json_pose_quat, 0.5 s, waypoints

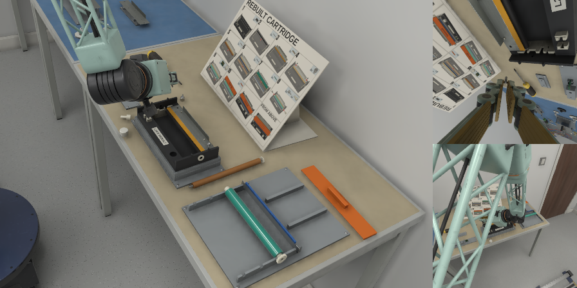R 654 -290 133, 64 58 -50, -76 56 -33, 8. Base. Camera 197 -1220 818, 43 62 -66, 86 -50 8
{"arm": {"position": [0.654, -0.290, 0.133], "rotation": [0.494, -0.461, 0.733, 0.085], "gripper": 0.008}, "base": [0.000, 0.000, 0.000]}

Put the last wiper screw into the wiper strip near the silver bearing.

{"arm": {"position": [0.658, -0.314, 0.114], "rotation": [0.554, -0.118, 0.823, 0.046], "gripper": 0.006}}
